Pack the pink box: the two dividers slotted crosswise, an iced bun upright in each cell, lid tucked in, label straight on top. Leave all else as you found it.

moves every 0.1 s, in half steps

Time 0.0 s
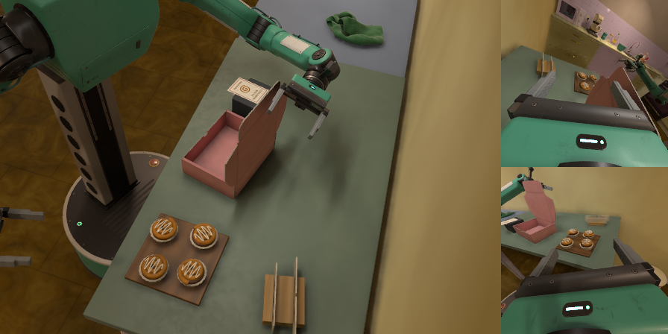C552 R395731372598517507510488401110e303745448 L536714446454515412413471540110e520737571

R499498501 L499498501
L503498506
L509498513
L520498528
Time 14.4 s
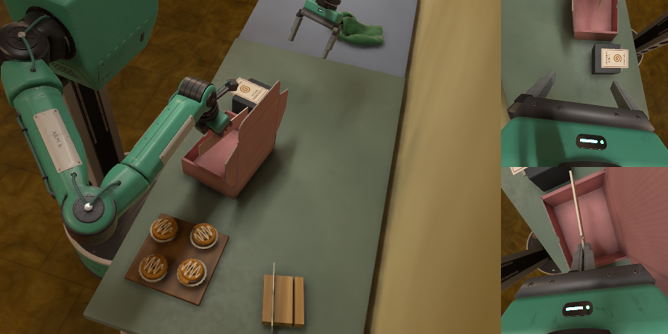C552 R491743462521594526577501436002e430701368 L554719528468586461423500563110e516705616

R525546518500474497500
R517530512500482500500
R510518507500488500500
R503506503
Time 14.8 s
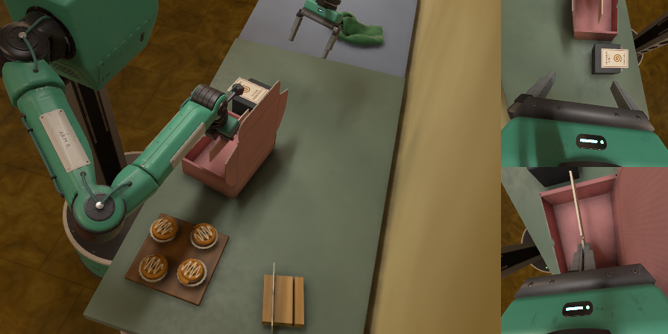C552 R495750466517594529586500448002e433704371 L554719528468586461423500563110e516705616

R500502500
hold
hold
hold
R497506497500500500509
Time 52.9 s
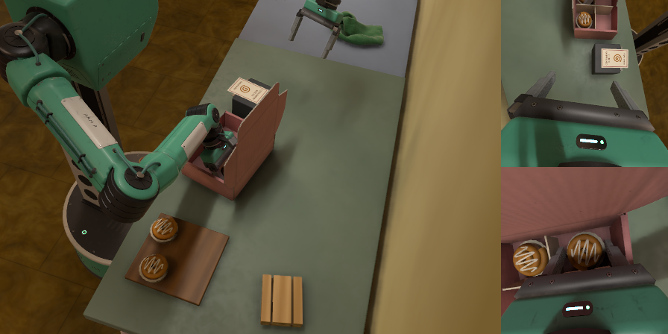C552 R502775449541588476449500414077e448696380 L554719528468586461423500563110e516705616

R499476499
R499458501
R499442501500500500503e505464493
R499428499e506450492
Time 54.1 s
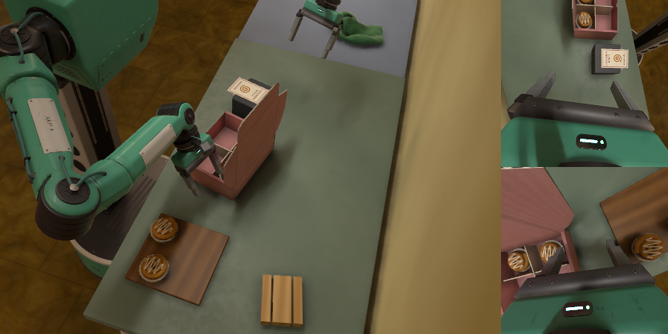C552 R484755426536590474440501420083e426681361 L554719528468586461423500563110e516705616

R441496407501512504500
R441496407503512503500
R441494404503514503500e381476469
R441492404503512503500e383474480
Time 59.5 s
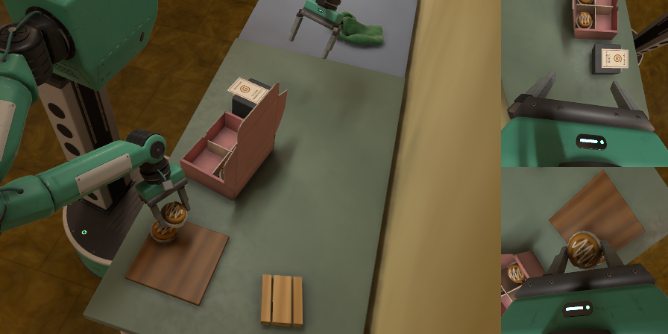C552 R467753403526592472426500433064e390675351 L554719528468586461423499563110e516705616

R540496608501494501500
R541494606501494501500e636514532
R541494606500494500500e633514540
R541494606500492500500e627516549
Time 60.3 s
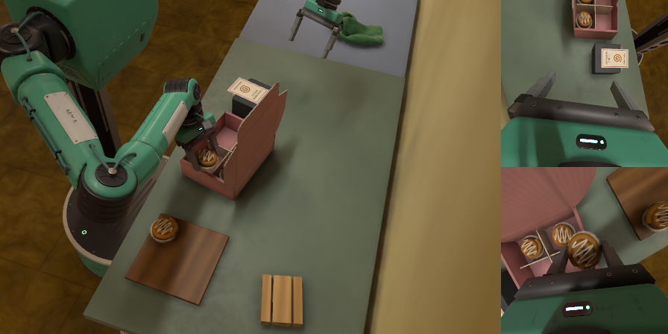C552 R484752447528593475433500426064e442682371 L554719528468586461423499563110e516705616

R538502606500490500500
R538506606500488500500
R537510605501484499500e575514586
R534512602501482499500
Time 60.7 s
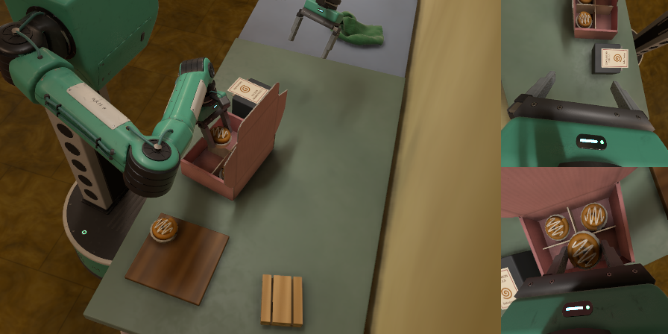C552 R493754469530593477441500419064e460686389 L554719528468586461423499563110e516705616

R529512590501484499500
R526512575501486499500
R518508552501490499500
R510504532500494500500
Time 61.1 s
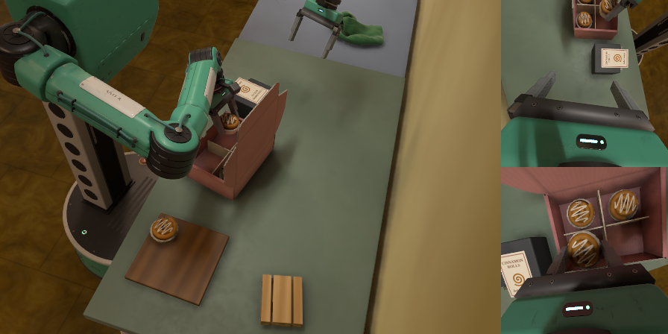C552 R497756483532593480448500415064e468689402 L554719528468586461423500563110e516705616

R502500514
R498498504501498499500
hold
hold
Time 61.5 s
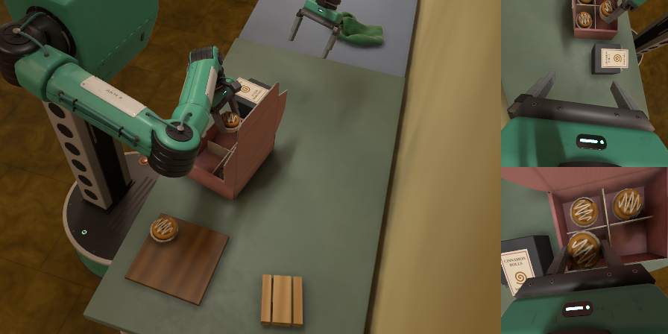C552 R498756485532593481449500414064e469690404 L554719528468586461423500563110e516705616

hold
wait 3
R494498497
hold
hold
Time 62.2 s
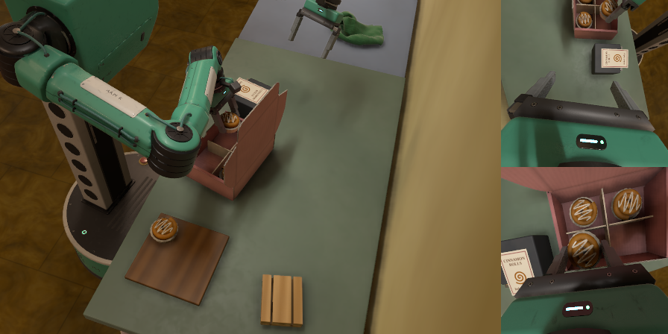C552 R498756485532593481449500414064e469690403 L554719528468586461423500563110e516705616

hold
R496508498499500501500
R493518495
R493534495
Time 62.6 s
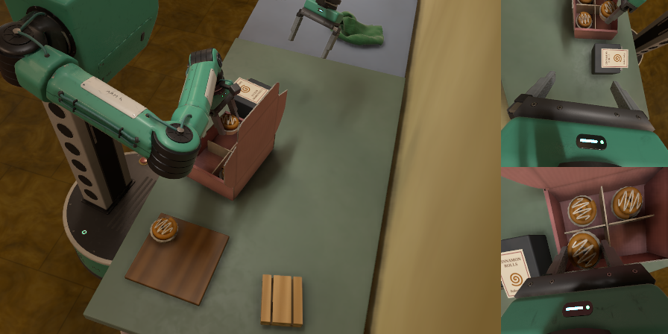C552 R497759484532593480449499414064e469691404 L554719528468586461423500563110e516705616

R496548496
R497558497e495528507
R496560498e497526508
R497548500
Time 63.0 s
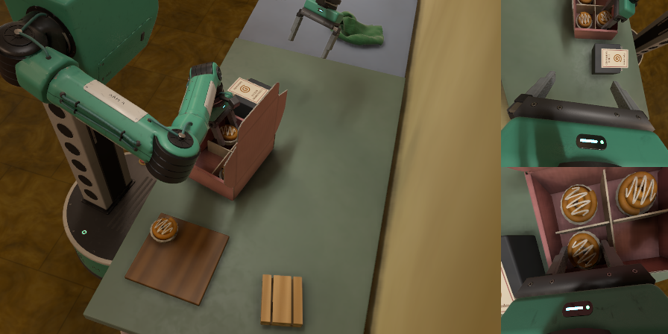C552 R497770484532593480449499414064e468696405 L554719528468586461423500563110e516704616

R496536498
R496522498
R497514497
R499506499
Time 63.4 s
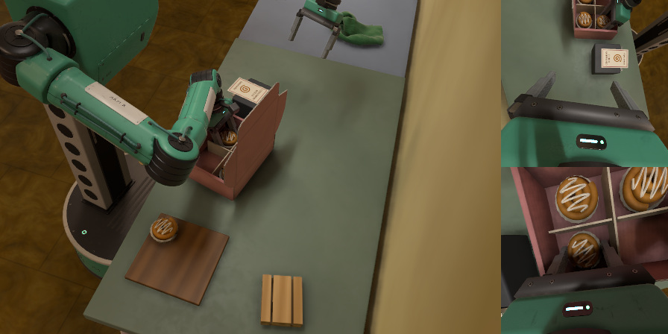C552 R497776484532593481449499414065e467700405 L554719528468586461423500563110e516705616

R497502500500502500513
hold
R497500500500500500500
hold
hold
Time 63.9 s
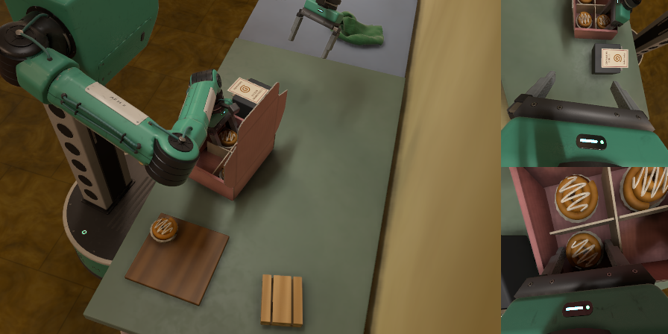C552 R497776484532593480449499414077e467700405 L554719528468586461423500563110e516705616

hold
R497488500
R497476500
R499458499
R499442499500500500503
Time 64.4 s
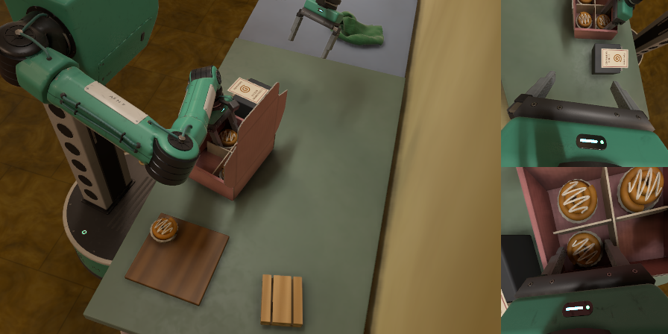C552 R497771484532593480449499414077e467698405 L554719528468586461423500563110e516705616

R499428501
R497422497500500500504e507454490
R488426478500502500500
R476438457
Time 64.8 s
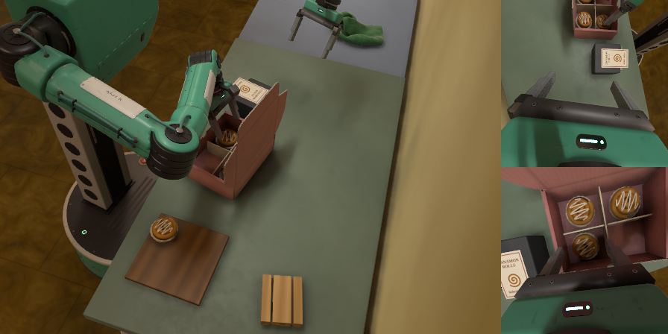C552 R497758483532593480449499414083e468689402 L554719528468586461423500563110e516705616

R462464429500504500500
R454486409500506500500
R449498400500508500500e433486413
R450500402500506500500e425482414
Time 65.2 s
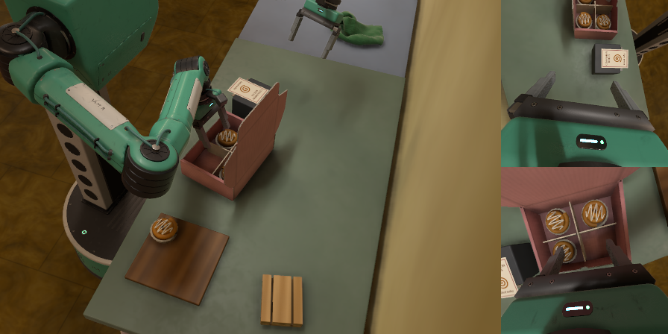C552 R488752465531593479445500416083e457685386 L554719528468586461423500563110e516705616

R448498403499506499500e420482419
R448498403500506500500e408484419
R447500402500506500500e400480421
R449500400500506500500
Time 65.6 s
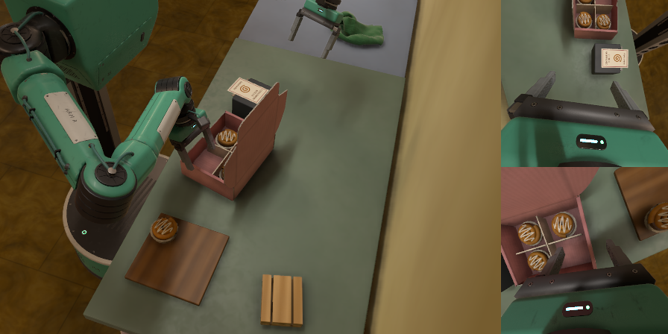C552 R478752445530593478442500419083e438681368 L554719528468586461423500563110e516705616

R450498402499506499500
R450498402499508501500
R450498402499508501500e374478450
R448500403500506500500e366474458
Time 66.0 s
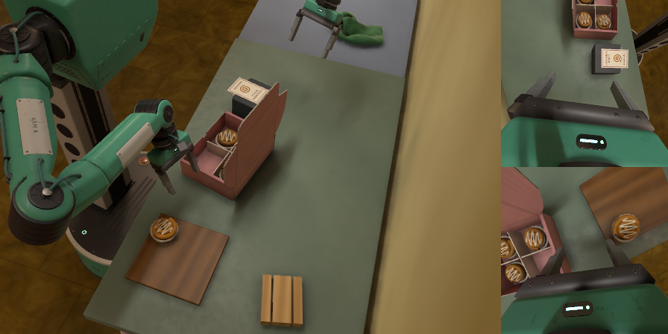C552 R468752424529593477438500422083e413678356 L554719528468586461423500563110e516705616

R448500403500506500500e362478469
R451504406500506500500e363486479
R463518428e398498491
R475532452499502499500e442508499
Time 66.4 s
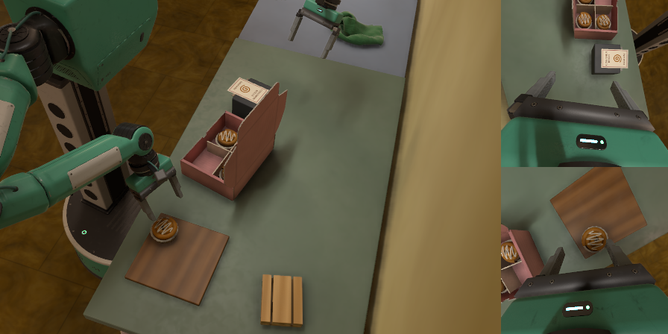C552 R459754406528593476435500424083e386675351 L553719528468586461423500563110e516705616

R488534478
R496528493
R499514501
hold
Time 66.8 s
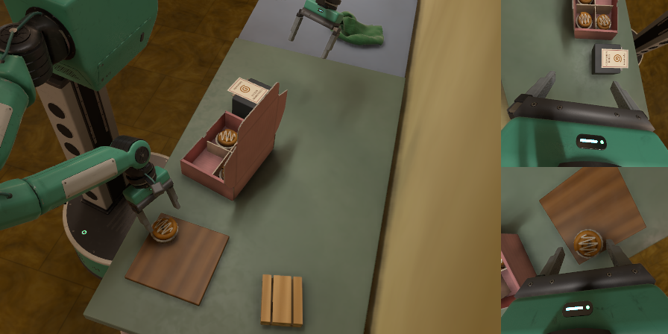C552 R458760403528593475435500424083e383677351 L554719528468586461423499563110e516705616

hold
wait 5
R499500501
hold
hold
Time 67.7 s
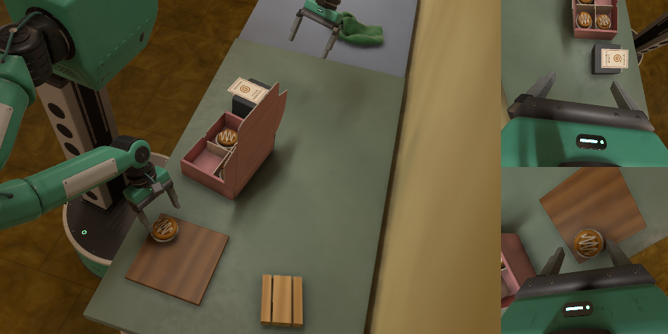C552 R458760403528593475435500424083e384677351 L553719528468586461423500563110e516705616

R500498500
hold
R499502499
R499510496500502500500
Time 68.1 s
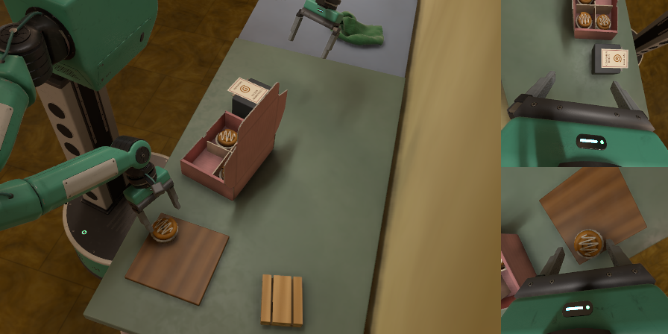C552 R458760403528593475435500424083e384677351 L554719528468586461423500563110e516705616

R497522491
R499538487
R498546489
R497548494e514514501
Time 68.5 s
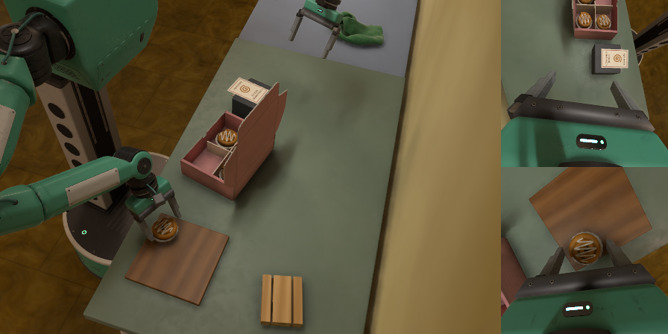C552 R458768401528593475434500425083e384680351 L553719528468586461423500563110e516705616

R499538499500500500497
R500528500
R499516501
hold
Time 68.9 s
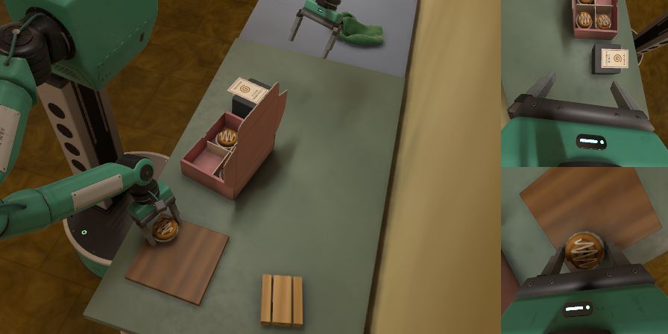C552 R458774401528593475434500425080e386682351 L554719528468586461423500563110e516705616

hold
R497498500500500500484
R499500501
hold
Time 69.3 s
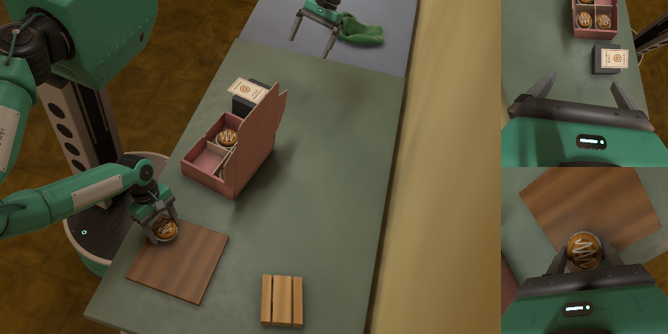C552 R458774401528593475434500425065e386682351 L553719528468586461423500563110e516705616

hold
hold
hold
R497492500
R499478501
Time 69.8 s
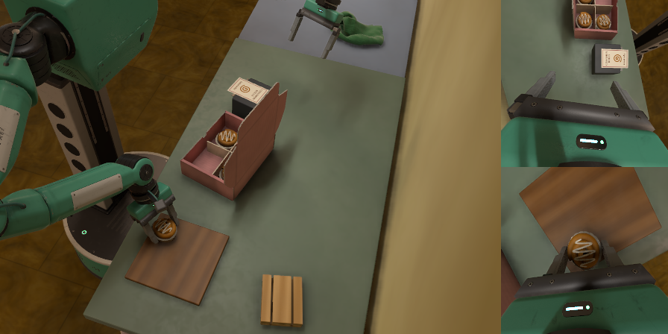C552 R458773401528593475434500425064e386682351 L554719528468586461423499563110e516705616

R500454500
R501436507
R510430529e519474496
R522436556500498500500e559480499
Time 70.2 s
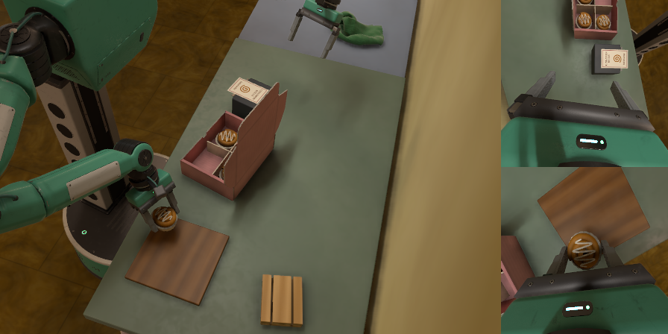C552 R460761404528593475434500425064e386678351 L553718528468586461423500563110e516705616

R535452579500496500500e602494509
R542468595e627508519
R543476602500496500500e638508528
R541478603500496500500e636512538
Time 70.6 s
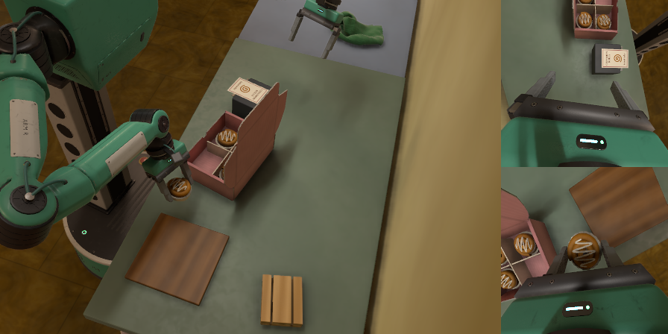C552 R468754424529593476436500423064e409678355 L554719528468586461423499563110e516705616

R541480603500494500500e633512549
R540486605501494501500e625514556
R540496602500490500500e618516565
R540504599501488499500e605520572
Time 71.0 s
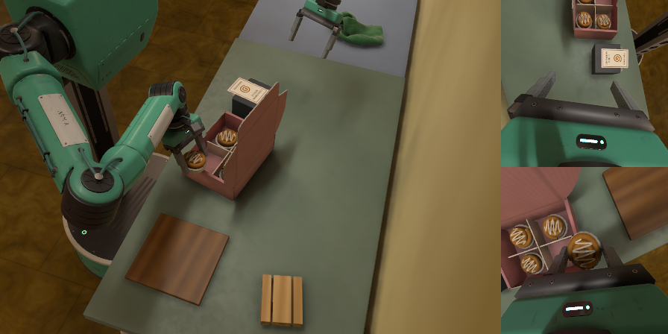C552 R477752445530593477441499419064e436681367 L554719528468586461423499563110e516705616

R536512586501486499500
R530514570501488499500
R519514547500490500500
R512508527500492500500
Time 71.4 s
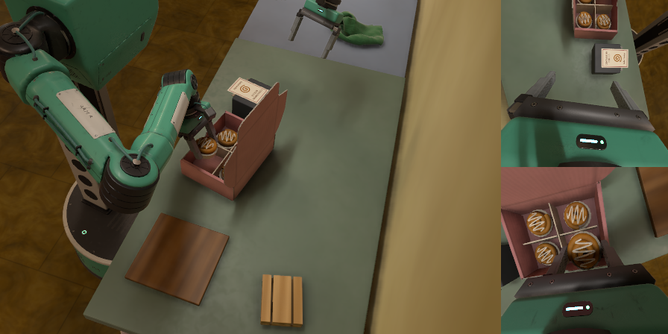C552 R483755458531593480447499415064e450686378 L554719528468586461423499563110e516705616

R504502513
hold
R497498500501500499500
hold
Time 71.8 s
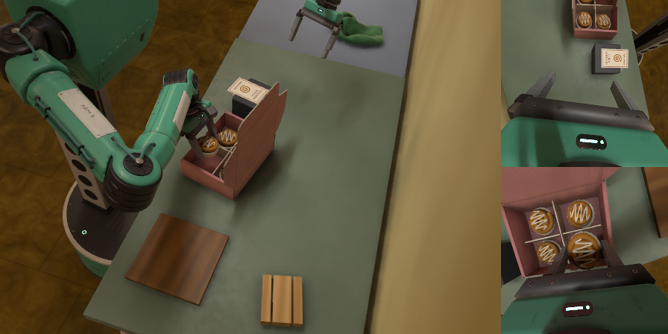C552 R483755460532593481448500414064e451686380 L554719528468586461423500563110e516705616

hold
hold
hold
R496498498
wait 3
R497508497
R499520499
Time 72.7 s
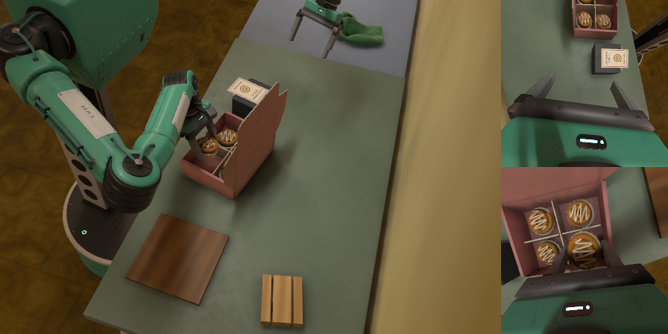C552 R483757459532593481448500414064e451687379 L554719528468586461423500563110e516705616

R497538500e500520506
R497552500499498499500e501524507
R496562498e498532507
R496562498e495536507
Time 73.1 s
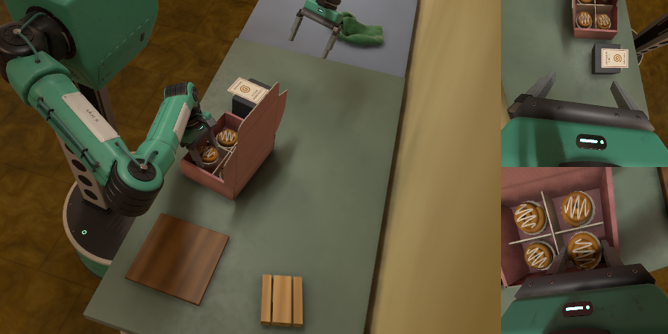C552 R483768459532593481449500414064e451692381 L554719528468586461423500563110e516705616

R499550499e496528504
R497538500
R497526500
R496516498
